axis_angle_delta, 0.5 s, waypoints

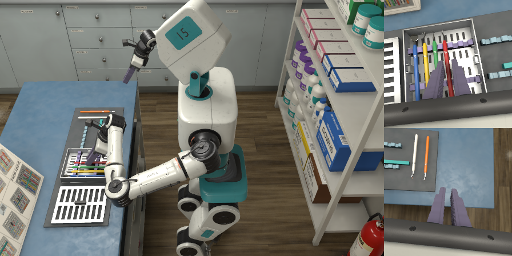R 404 -380 149, 47 -2 -88, -5 -100 0, 13. L 523 37 39, 53 1 -85, 2 -100 0, 18. Base. Camera 114 1128 1299, -1 -72 -70, -100 0 2

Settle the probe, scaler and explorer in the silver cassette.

right position: 0.0 0.0 0.0
left position: 0.0 0.1 1.2; rotation: 0.98 -0.09 0.17 0.1; gripper: 1.3
base: 0.0 0.0 0.0
